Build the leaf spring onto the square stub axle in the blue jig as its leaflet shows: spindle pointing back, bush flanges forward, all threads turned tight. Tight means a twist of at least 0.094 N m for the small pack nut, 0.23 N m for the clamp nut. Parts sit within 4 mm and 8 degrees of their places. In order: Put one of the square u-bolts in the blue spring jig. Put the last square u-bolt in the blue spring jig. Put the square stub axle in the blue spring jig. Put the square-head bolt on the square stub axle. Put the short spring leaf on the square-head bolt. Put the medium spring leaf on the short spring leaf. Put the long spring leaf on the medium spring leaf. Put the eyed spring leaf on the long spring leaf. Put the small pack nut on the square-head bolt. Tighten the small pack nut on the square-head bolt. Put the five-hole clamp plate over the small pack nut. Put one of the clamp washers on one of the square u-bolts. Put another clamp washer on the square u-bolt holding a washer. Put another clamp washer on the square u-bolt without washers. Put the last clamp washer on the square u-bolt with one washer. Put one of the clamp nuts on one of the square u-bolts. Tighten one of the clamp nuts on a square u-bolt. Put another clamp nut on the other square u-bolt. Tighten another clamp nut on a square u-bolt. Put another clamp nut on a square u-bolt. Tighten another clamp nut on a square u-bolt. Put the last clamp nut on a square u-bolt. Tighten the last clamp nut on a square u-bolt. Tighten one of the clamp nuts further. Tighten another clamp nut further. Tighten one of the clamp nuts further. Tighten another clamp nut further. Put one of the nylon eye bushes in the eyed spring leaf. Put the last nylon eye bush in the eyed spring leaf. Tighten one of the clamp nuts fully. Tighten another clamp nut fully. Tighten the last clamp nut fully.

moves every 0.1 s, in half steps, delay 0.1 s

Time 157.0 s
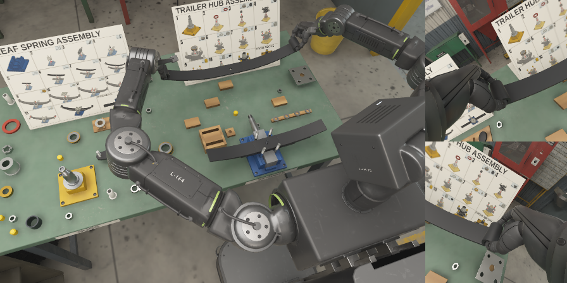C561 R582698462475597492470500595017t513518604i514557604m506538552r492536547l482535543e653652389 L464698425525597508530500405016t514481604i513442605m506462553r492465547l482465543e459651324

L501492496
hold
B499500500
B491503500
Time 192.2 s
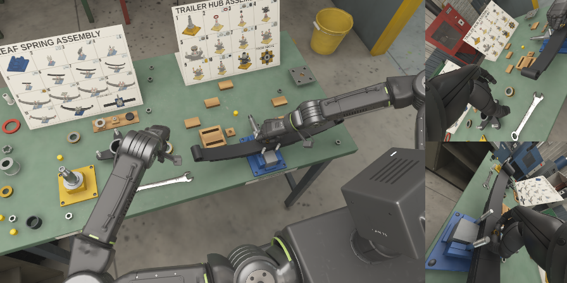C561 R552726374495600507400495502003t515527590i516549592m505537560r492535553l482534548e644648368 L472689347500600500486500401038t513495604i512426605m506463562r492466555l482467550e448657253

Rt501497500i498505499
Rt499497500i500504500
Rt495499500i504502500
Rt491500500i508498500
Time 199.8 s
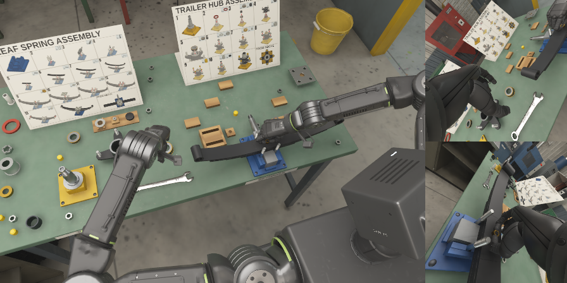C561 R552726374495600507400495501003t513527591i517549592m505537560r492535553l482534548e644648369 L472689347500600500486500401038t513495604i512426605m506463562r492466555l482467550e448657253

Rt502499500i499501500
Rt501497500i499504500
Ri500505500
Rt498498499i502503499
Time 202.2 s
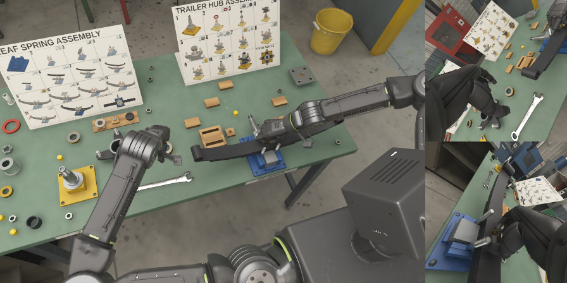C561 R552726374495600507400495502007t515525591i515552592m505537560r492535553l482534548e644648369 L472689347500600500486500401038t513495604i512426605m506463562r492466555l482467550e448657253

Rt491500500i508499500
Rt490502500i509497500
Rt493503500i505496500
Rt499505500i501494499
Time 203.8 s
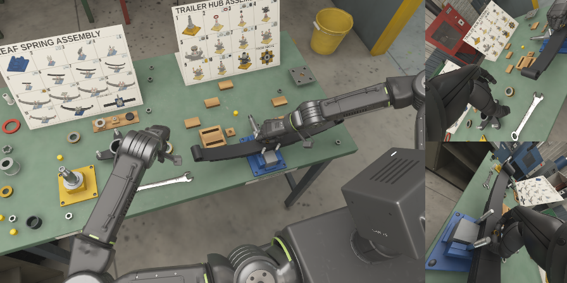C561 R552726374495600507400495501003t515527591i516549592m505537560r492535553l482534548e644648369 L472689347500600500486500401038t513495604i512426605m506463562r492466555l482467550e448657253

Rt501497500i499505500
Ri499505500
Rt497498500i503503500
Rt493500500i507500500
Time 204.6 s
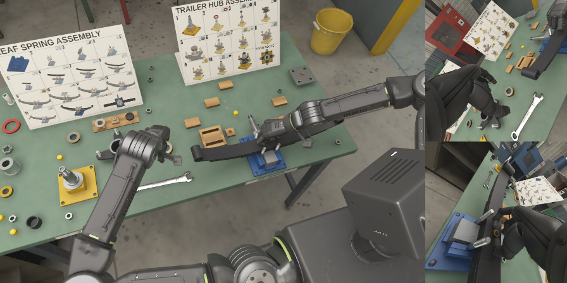C561 R552726374495600507400495502005t505526591i524550592m505537560r492535553l482534548e644648369 L472689347500600500486500401038t513495604i512426605m506463562r492466555l482467550e448657253

Rt505508499i496492498
Rt506506499i496494498
hold
Rt505504498
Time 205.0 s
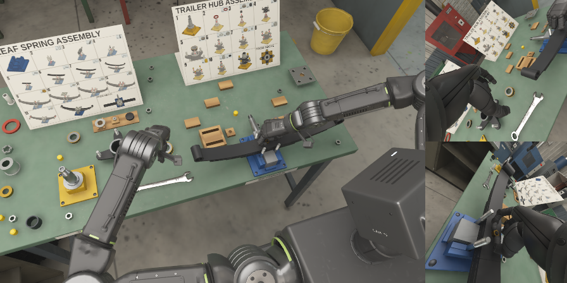C561 R552726374495600507400495502000t507529591i522546591m505537560r492535553l482534548e644648369 L472689347500600500486500401038t513495604i512426605m506463562r492466555l482467550e448657253

Rt506504497i497496497
Rt506504497i496496497
Rt507505497
Ri496496497
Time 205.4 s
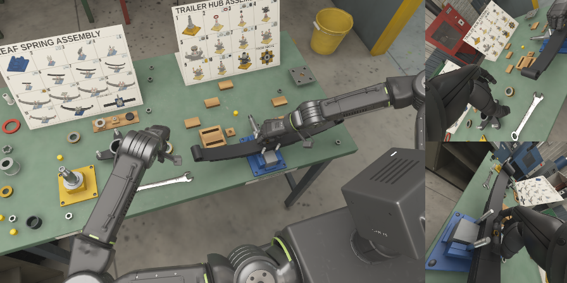C561 R552726374495600507400495502002t511527591i520548592m505537560r492535553l482534548e644648369 L472689347500600500486500401038t513495604i512426605m506463562r492466555l482467550e448657253

Rt505506497
hold
Rt502499500i499501500
Rt501498500i499503500
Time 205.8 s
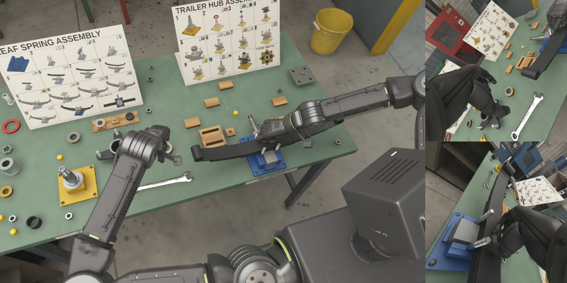C561 R552726374495600507400495501003t515527591i516549592m505537560r492535553l482534548e644648369 L472689347500600500486500401038t513495604i512426605m506463562r492466555l482467550e448657253

Rt501497500i499505500
Rt499498500i501504500
Rt494499500i505501500
R503500499t490500500i508498500
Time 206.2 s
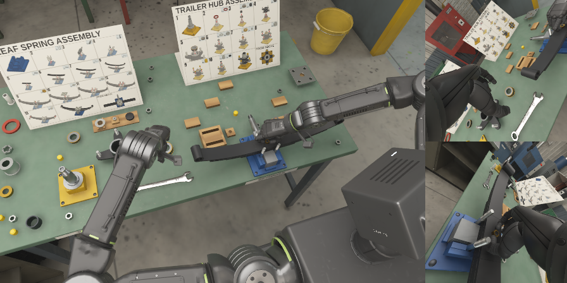C561 R552726374495600507400495502008t515524591i516553592m505537560r492535553l482534548e644648369 L472689347500600500486500401038t513495604i512426605m506463562r492466555l482467550e448657253

Rt490502500i508496500
Rt494503500i504496499
Rt500506499i500494498
Rt504508499i496493498
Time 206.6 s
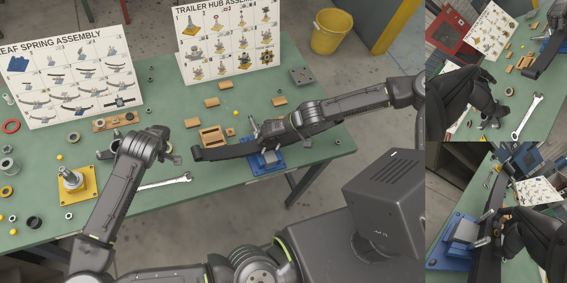C561 R552726374495600507400495502004t505526591i524549591m505537560r492535553l482534548e644648369 L472689347500600500486500401038t513495604i512426605m506463562r492466555l482467550e448657253

Rt506508498i496493498
Rt506504499
Ri497496498
Rt506504498
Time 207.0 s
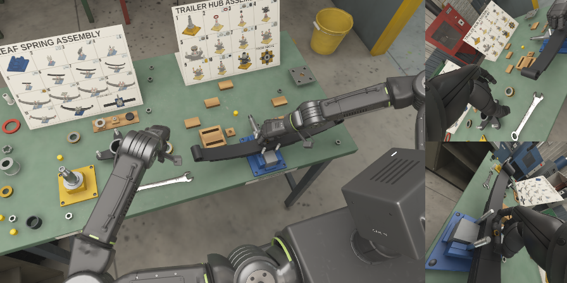C561 R552726374495600507400495502000t507529591i522547591m505537560r492535553l482534548e644648369 L472689347500600500486500401038t513495604i512426605m506463562r492466555l482467550e448657253

Ri496496497
Rt506505497
Rt506505497i497496497
Ri497495497
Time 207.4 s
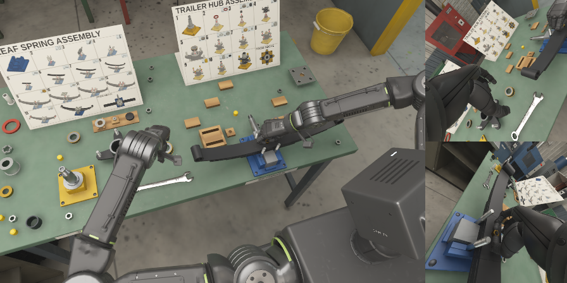C561 R552726374495600507400495501002t511528591i519548592m505537560r492535553l482534548e644648369 L472689347500600500486500401038t513495604i512426605m506463562r492466555l482467550e448657253

Rt505505497
hold
Rt501498500i499502499
Rt501497500i500505500
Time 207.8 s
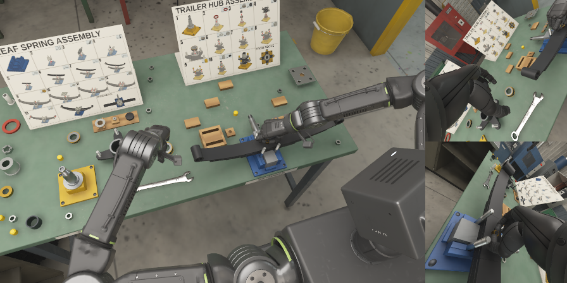C561 R552726374495600507400495501003t515527591i515549592m505537560r492535553l482534548e644648369 L472689347500600500486500401038t513495604i512426605m506463562r492466555l482467550e448657253

Rt499497500
Rt496498500i503502500
Rt492500500i507499500
Rt490501500i509497499
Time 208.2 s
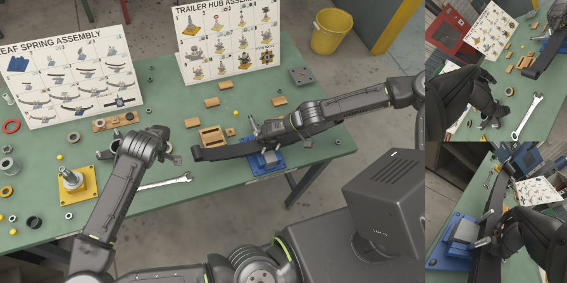C561 R552726374495600507400495502008t514524591i517553592m505537560r492535553l482534548e644648369 L472689347500600500486500401038t513495604i512426605m506463562r492466555l482467550e448657253

Rt492503500i506496500
Rt498504500i502495499
Rt503507499i498493498
Rt505508499i495492498
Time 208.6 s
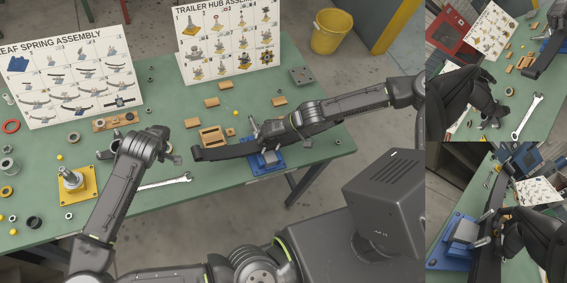C561 R552726374495600507400495502003t505527591i524548591m505537560r492535553l482534548e644648369 L472689347500600500486500401038t513495604i512426605m506463562r492466555l482467550e448657253

Rt505505499i496495498
hold
Rt505504498
Rt506504497i497496497
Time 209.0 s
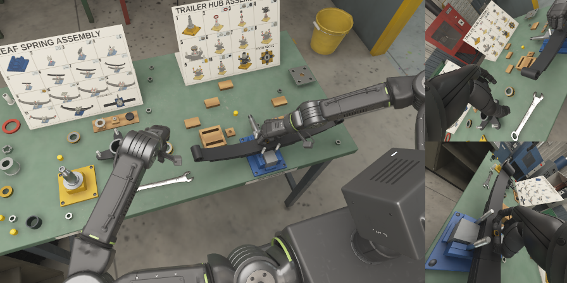C561 R552726374495600507400495502001t507529591i521547592m505537560r492535553l482534548e644648369 L472689347500600500486500401038t513495604i512426605m506463562r492466555l482467550e448657253

Rt506504497i496496497
Rt506505497
Rt506505497i497496497
hold
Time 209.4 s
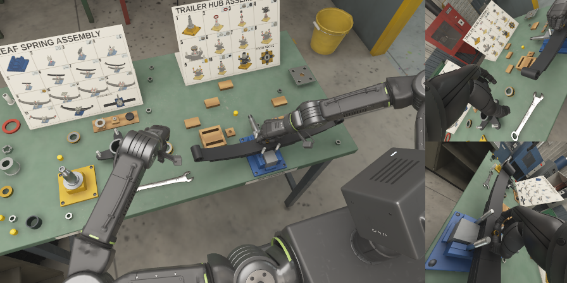C561 R552726374495600507400495501003t512527591i518548592m505537560r492535553l482534548e644648369 L472689347500600500486500401038t513495604i512426605m506463562r492466555l482467550e448657253

hold
Rt501499500i499501500
Rt501497500i499504500
Rt501496500i499505500
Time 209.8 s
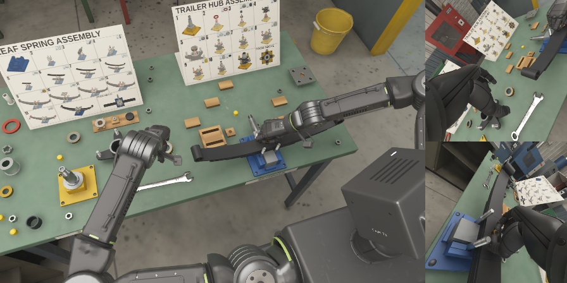C561 R552726374495600507400495502004t515527591i516550592m505537560r492535553l482534548e644648369 L472689347500600500486500401038t513495604i512426605m506463562r492466555l482467550e448657253

Rt498498500i502503500
Rt494499500i506500500
Rt490501500i509497500
Rt490502500
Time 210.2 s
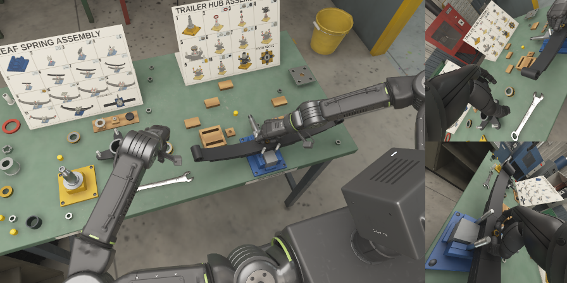C561 R552726374495600507400495502008t512524591i519553592m505537560r492535553l482534548e644648369 L472689347500600500486500401038t513495604i512426605m506463562r492466555l482467550e448657253

Rt495504500i503496499
Rt501506499i499494498
Rt505508499i496492498
Rt506506499
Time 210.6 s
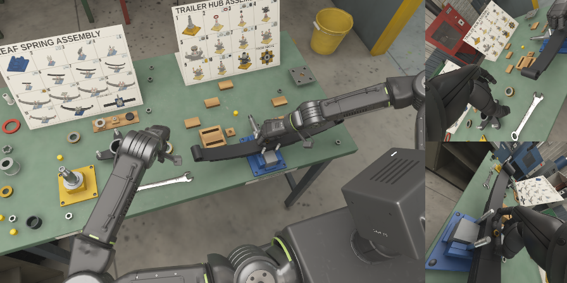C561 R552726374495600507400495502001t506528590i523547590m505537560r492535553l482534548e644648369 L472689347500600500486500401038t513495604i512426605m506463562r492466555l482467550e448657253

Ri497496499
Rt505504498i496496498
Rt505504498
Rt506504498i496496497
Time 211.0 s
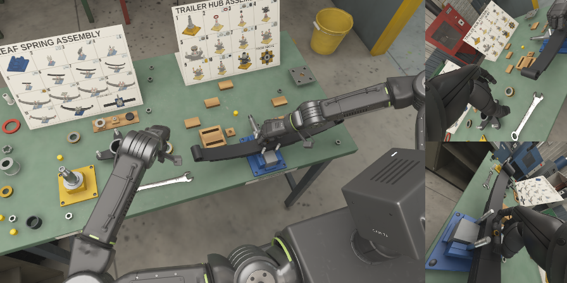C561 R552726374495600507400495502001t508528591i521547592m505537560r492535553l482534548e644648369 L472689347500600500486500401038t513495604i512426605m506463562r492466555l482467550e448657253

Rt506505498i497496497
Rt506505497i497496497
Rt505505497
Rt504505497
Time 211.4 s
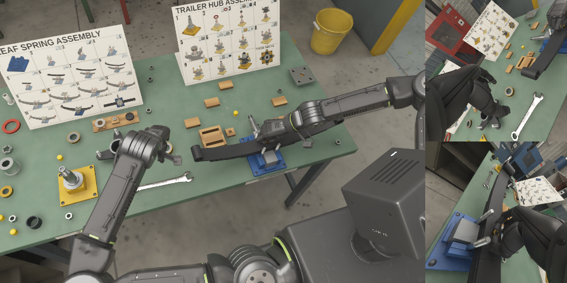C561 R552726374495600507400495501003t513527591i517549592m505537560r492535553l482534548e644648369 L472689347500600500486500401038t513495604i512426605m506463562r492466555l482467550e448657253

Rt502499500i499500499
Rt501498500i499503499
Rt501497500i499505500
Rt499497500i500504500
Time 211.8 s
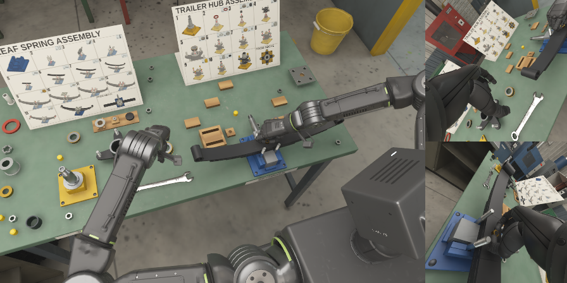C561 R552726374495600507400495502005t515526591i516551591m505537560r492535553l482534548e644648369 L472689347500600500486500401038t513495604i512426605m506463562r492466555l482467550e448657253

Rt495498500i504502500
Rt491500500i507498500
Rt490502500i509496500
Rt493503500i505496500
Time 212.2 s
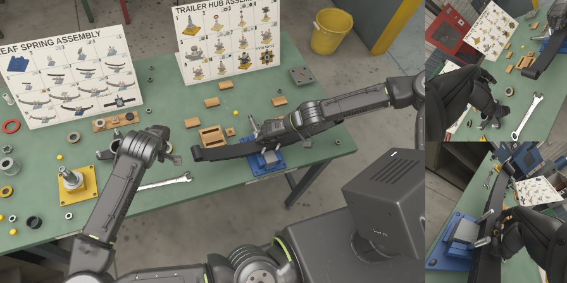C561 R552726374495600507400495502008t509524591i520553591m505537560r492535553l482534548e644648369 L472689347500600500486500401038t513495604i512426605m506463562r492466555l482467550e448657253

Rt499505500i501495499
Rt504507499i497493498
Rt506508498i496492497
Rt505505498i496495498
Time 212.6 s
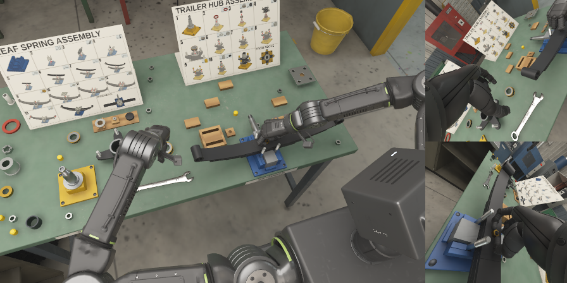C561 R552726374495600507400495502001t506528591i523547591m505537560r492535553l482534548e644648369 L472689347500600500486500401038t513495604i512426605m506463562r492466555l482467550e448657253

Rt505504498
Rt505504498
Rt505504498i496496497
Rt505504498
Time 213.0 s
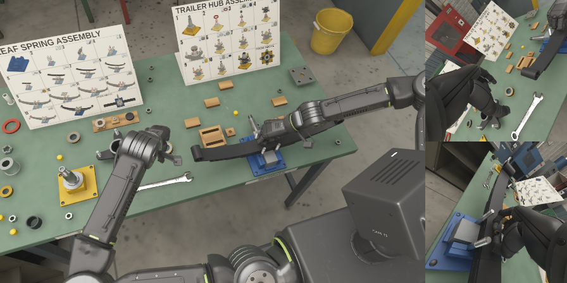C561 R552726374495600507400495501001t510528591i521547591m505537560r492535553l482534548e644648369 L472689347500600500486500401038t513495604i512426605m506463562r492466555l482467550e448657253

Rt505504498i496496497
Rt505505497
R502500501
hold
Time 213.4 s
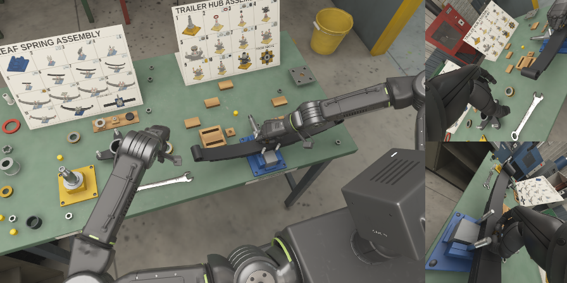C561 R552726374495600507400495501004t515527591i516549592m505537560r492535553l482534548e644648369 L472689347500600500486500401038t513495604i512426605m506463562r492466555l482467550e448657254

Rt500499500i499501499
Rt500497500i499504499
hold
Rt497498500i503503500
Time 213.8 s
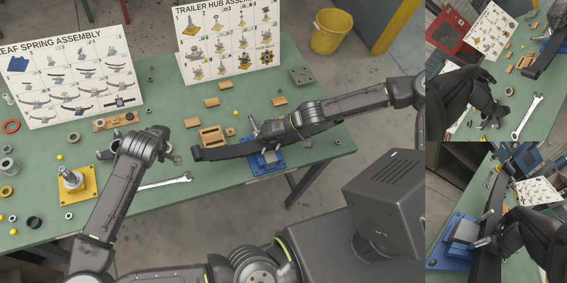C561 R552726374495600507400495501005t516526591i515550591m505537560r492535553l482534548e644648369 L472689347500600500486500401038t513495604i512426605m506463562r492466555l482467550e448657254

Rt492500500i506500500
Rt489501500i509497500
Rt492503500i507496500
Rt497504500i503495500
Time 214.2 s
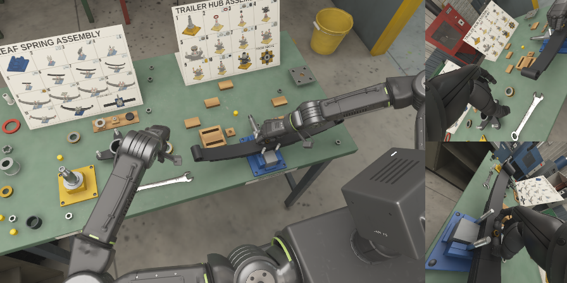C561 R552726374495600507400495502007t507525591i522551591m505537560r492535553l482534548e644648369 L472689347500600500486500401038t513495604i512426605m506463562r492466555l482467550e448657253

Rt502506499i498494499
Rt505508499i496493498
Rt505506499i496494498
hold
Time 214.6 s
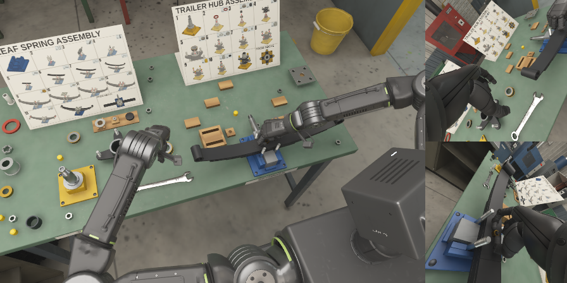C561 R552726374495600507400495502000t507529591i523546591m505537560r492535553l482534548e644648369 L472689347500600500486500401038t513495604i512426605m506463562r492466555l482467550e448657253

Rt505504498
Ri496496497
Rt506504498
Rt506504498i496496497
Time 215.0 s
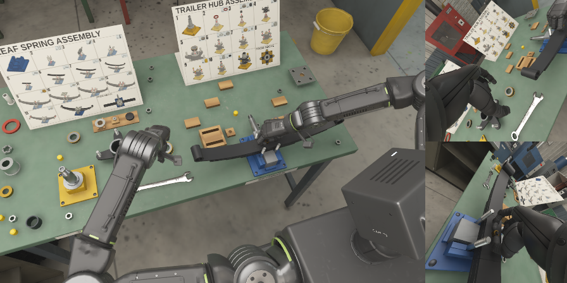C561 R552726374495600507400495502001t509528591i521547592m505537560r492535553l482534548e644648369 L472689347500600500486500401038t513495604i512426605m506463562r492466555l482467550e448657253

Rt506505497i496496497
Rt505505497
Rt505505497
Rt503499500i500501500
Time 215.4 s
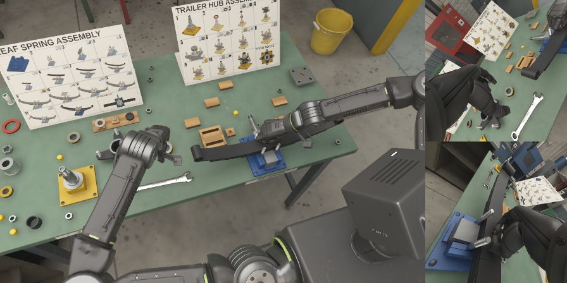C561 R552726374495600507400495502003t513527591i515549592m505537560r492535553l482534548e644648369 L472689347500600500486500401038t513495604i512426605m506463562r492466555l482467550e448657253

Rt502498500i499504500
Rt501497500i499505500
Rt498498499i501503499
Rt494499500i505501500
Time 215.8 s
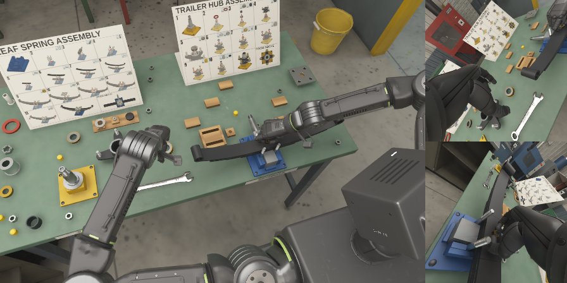C561 R552726374495600507400495502007t516525591i515553592m505537560r492535553l482534548e644648369 L472689347500600500486500401038t513495604i512426605m506463562r492466555l482467550e448657253

Rt491501500i509498500
Rt490502500i508497500
Rt494503500i504496500
Rt500505499i500494499
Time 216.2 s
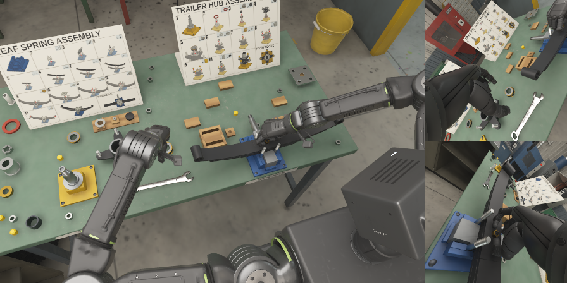C561 R552726374495600507400495502006t506526591i524551591m505537560r492535553l482534548e644648369 L472689347500600500486500401038t513495604i512426605m506463562r492466555l482467550e448657253

Rt504507499i496492498
Rt506508499i496493498
Rt505505499
Ri497496498
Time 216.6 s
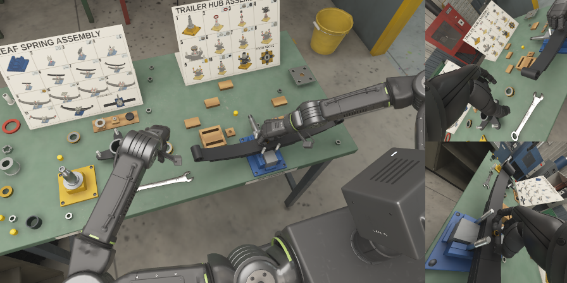C561 R552726374495600507400495502000t507529591i522546591m505537560r492535553l482534548e644648369 L472689347500600500486500401038t513495604i512426605m506463562r492466555l482467550e448657253

Rt506504498
Ri496496497
Rt506504497i496496497
Rt506505497
